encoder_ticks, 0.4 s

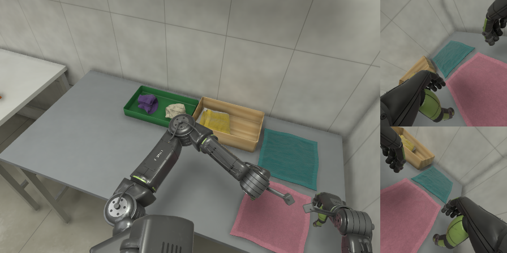R joints 94 24 -79 73 85 -65 8, 608 -38 150, 1 2 -100, 74 67 2, 57, tips 15 11 124, 21 83 126, 4 83 125, -12 84 122, -28 85 109. L joints 105 32 -89 110 68 -105 104, 486 129 149, 1 1 -100, -86 -51 -1, 58, tips 15 -10 124, 21 -83 125, 4 -83 126, -13 -83 122, -28 -86 109. Torso joints 293. Base. Camera 41 -132 972, 34 58 -74, 88 -48 3
3118,2317,1154,2883,3014,1303,2143,57,15,11,124,21,83,126,4,83,125,-12,84,122,-28,85,109,3238,2409,1032,3304,2821,851,3228,58,15,-10,124,21,-83,125,4,-83,126,-13,-83,122,-28,-86,109,293,0,0,2048

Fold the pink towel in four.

3067,2318,1134,2893,2978,1354,2151,57,15,11,124,21,82,125,4,83,125,-12,84,122,-28,86,109,3220,2417,951,3327,2786,912,3278,58,15,-11,124,21,-83,126,4,-83,126,-13,-83,122,-28,-86,109,292,0,0,2048
